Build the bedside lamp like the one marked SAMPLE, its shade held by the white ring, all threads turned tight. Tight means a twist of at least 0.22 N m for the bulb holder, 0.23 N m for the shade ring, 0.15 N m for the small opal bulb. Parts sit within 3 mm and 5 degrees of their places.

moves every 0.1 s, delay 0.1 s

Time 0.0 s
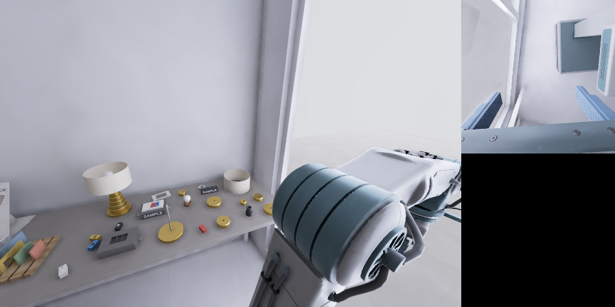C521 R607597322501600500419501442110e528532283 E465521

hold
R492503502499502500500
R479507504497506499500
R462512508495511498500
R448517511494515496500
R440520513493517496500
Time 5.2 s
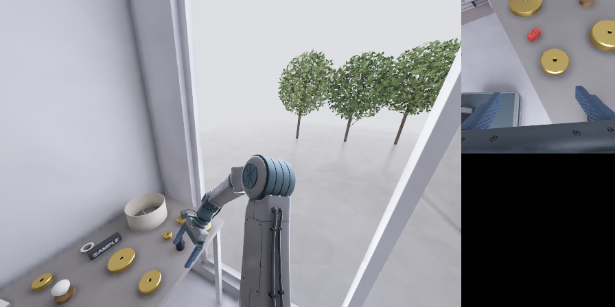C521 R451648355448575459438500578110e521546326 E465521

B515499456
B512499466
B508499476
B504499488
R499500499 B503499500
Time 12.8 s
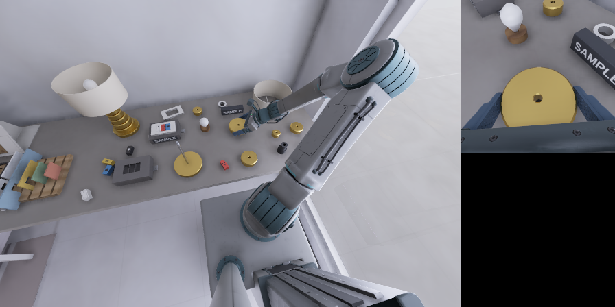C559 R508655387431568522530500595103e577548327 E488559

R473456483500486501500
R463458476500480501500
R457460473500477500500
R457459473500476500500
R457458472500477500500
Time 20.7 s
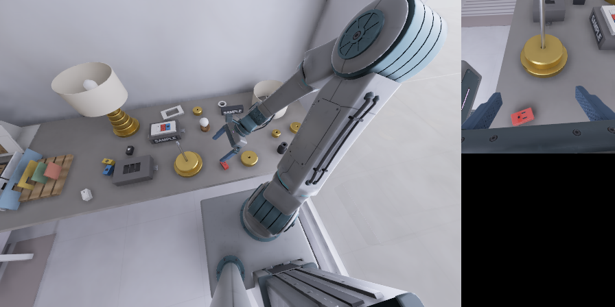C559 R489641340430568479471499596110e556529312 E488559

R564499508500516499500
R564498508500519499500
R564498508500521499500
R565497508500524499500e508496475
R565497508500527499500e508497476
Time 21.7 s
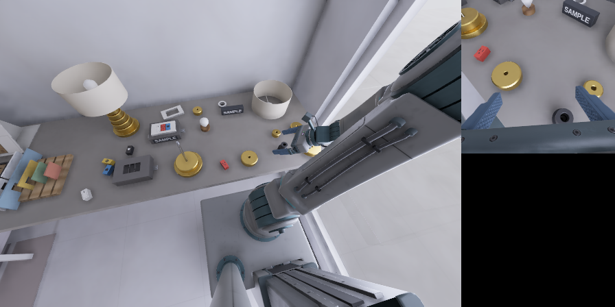C559 R556638349440570538553500585110e563524287 E488559

R568496506499533499500
R568497506499533499500
R566500505500531499500
R556508504500526499500e517506494
R543515503499520499500
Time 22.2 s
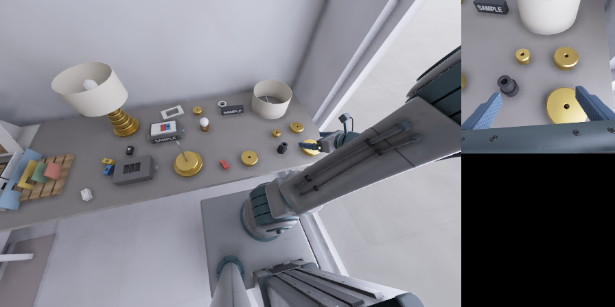C559 R594637352473571564592500539110e568525282 E488559

R526519502499513500500
R513519501500506500500
R504513500
R501505500500501499500
hold
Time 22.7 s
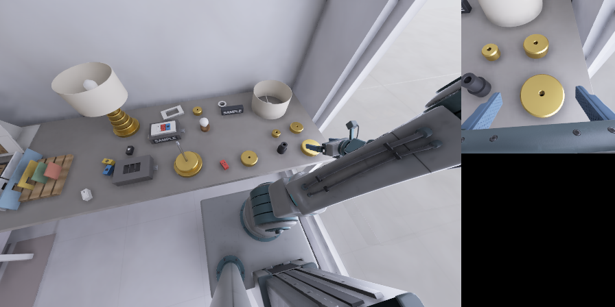C559 R601644352480572567596501528110e575529282 E488559

hold
R501510505
R501520511
R499527516
R498528516
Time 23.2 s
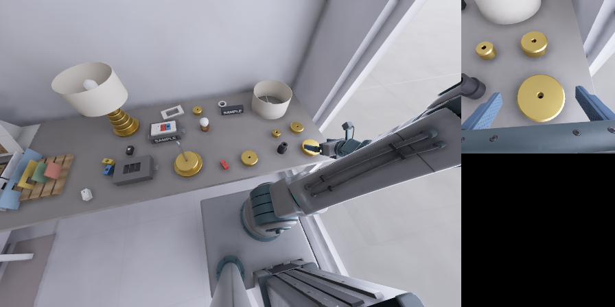C559 R601650355481572567596500527110e579531283 E488559

R497526511
R498523506e523518501
R499516502
R500511500
R500505500
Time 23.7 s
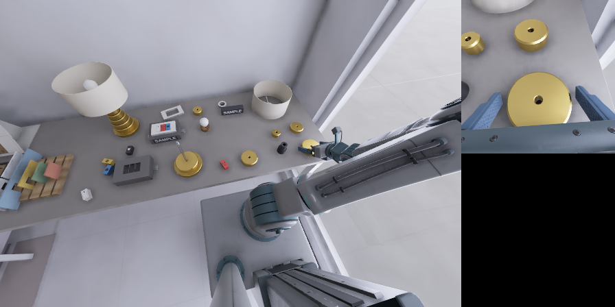C559 R600661359481572567596500527110e591540286 E488559

hold
hold
R500500500500500500460
R500500500500500500460
R500500500500500500460
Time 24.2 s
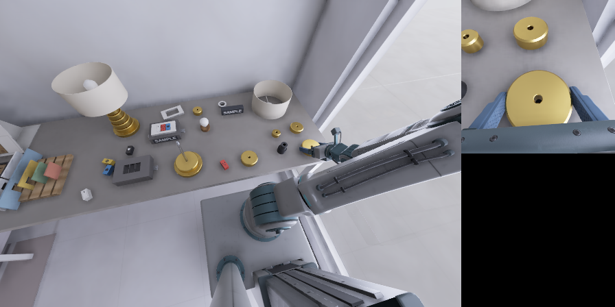C559 R600662359481572567596500527091e593541286 E488559

R500500500500500500490
R500500500500500500490
R500500500500500500490
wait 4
R499488500500499500500
R496475500
R486466499500495500500
R474466497500491500500
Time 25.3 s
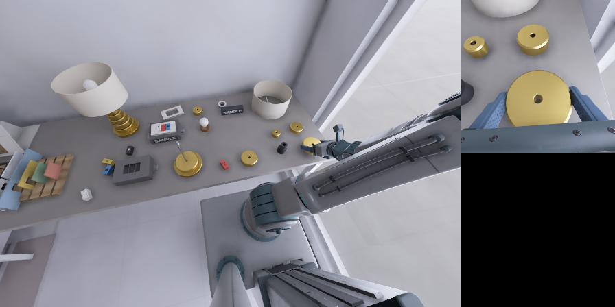C559 R599656359481572567596500528091e588537286 E488559

R459468496500485500500
R445471495500480501500
R437476494500476501500
R436479493500474501500
R435481493501472500500e471489500
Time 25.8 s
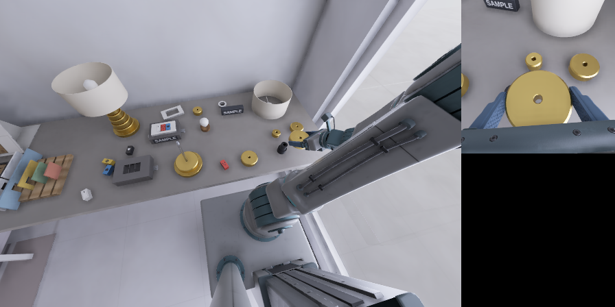C559 R574641356460572557582500557091e569526286 E488559

R434481493501471500500e472490500
R435481492500469500500
R435480492500468501500
R436480492500468501500
R437480491500469501500
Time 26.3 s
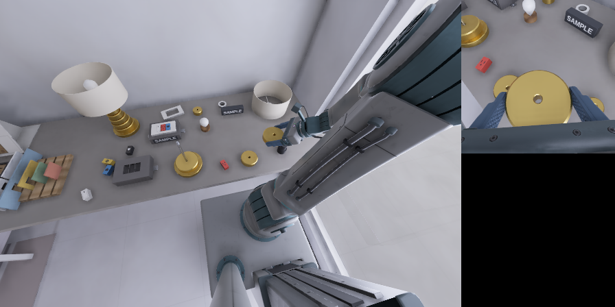C559 R541632352437572529542500591091e553520287 E488559

R438479491500471501500
R438479490501473501500
R438479490501476501500
R439480489500479501500
R440479489500481500500
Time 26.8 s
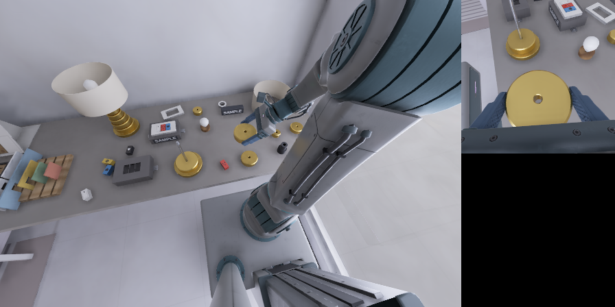C559 R509621347431572497495500600091e539518287 E488559

R440479488500483501500
R440479488500486501500
R440480488500488501500
R440480487501490501500
R440481486501491501500
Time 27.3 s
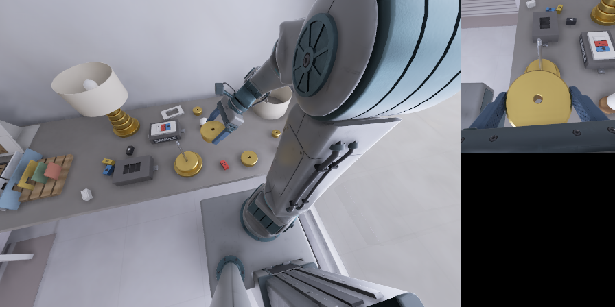C559 R479612340435572478469501595091e529517283 E488559

R441484486500492501500
R444490488500493501500
R455500491500495501500e518504529
R467508493500497501500
R482514497500499502500
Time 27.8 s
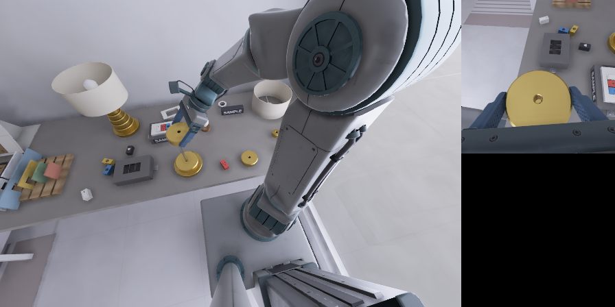C559 R451608332438573470457500590091e532518291 E488559

R491517499
R497512501
R500504501500500500500
hold
hold
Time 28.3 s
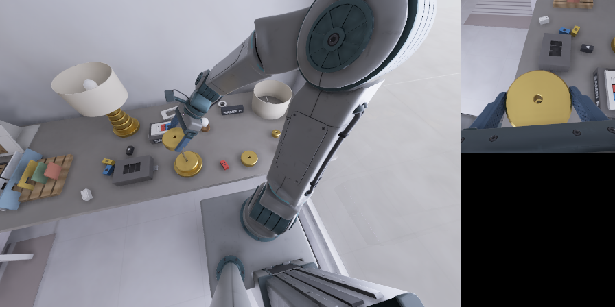C559 R448613332438572470456500590091e535520298 E488559

R500501501499500501500
R500502500499500503500
R501504500499500504500
R501505500498500504500
R501506501
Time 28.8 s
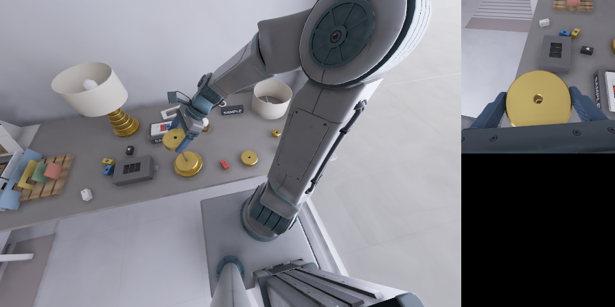C559 R448615332435569469456500590091e537521301 E488559

R502508501
R502509500
R502512500
R501517500502500497500
R500524500503500495500
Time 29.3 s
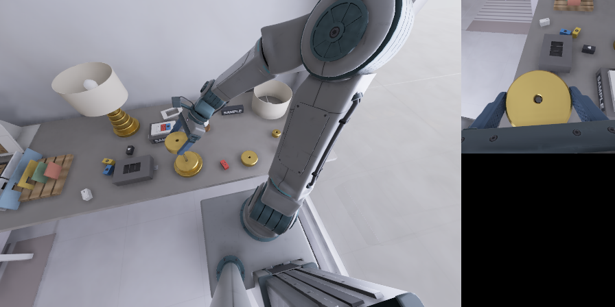C559 R448620332434568468456500590091e540523308 E488559

R500532499502500495500
R500538500
R500541500
R500541500
R501537500
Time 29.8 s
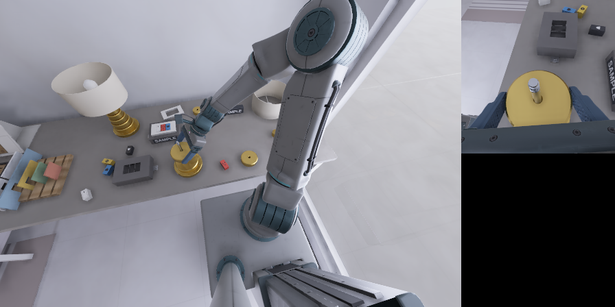C559 R448638332438572469456500590091e539530322 E488559

R501532499
R501522499
R500513500
R500505500
R500502500500500500519
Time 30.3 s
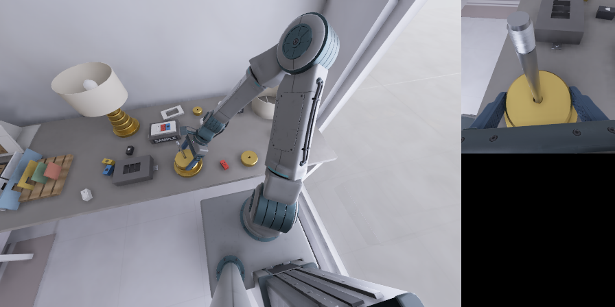C559 R448651332438572470456500590091e540541337 E488559

hold
hold
hold
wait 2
R505488502e506492489
R511476505
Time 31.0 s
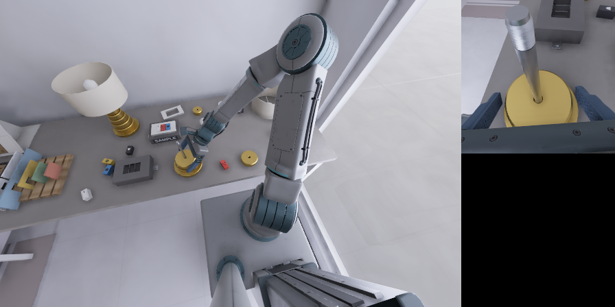C559 R448651332438572470456500590110e540541337 E488559

R519468507
R525468507501498499500
R535476507501496498500
R544486506501494497500
R554496505502492496500
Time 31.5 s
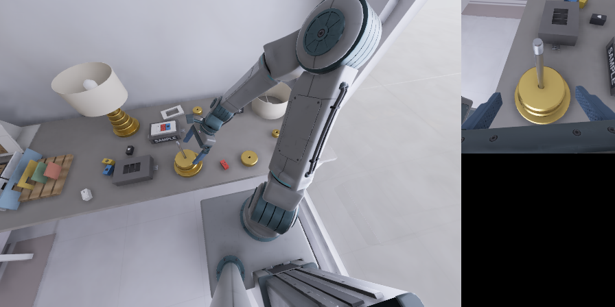C559 R459637335439573469454499589110e544530320 E488559

R561501504503491495494
R565502503503490495500
R566501504503490495500e510494482
R565500505503490494500e509495483
R565498505504490494500e507496484
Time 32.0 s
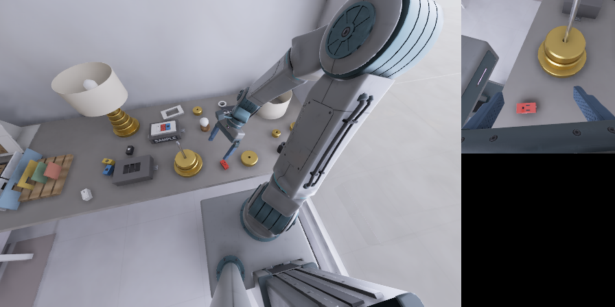C559 R489637338450579465441499581104e549525308 E488559

R561498505504491495500
R555500505503492496500
R542509504502493497500
R529517503502495497500
R516522501501497498500
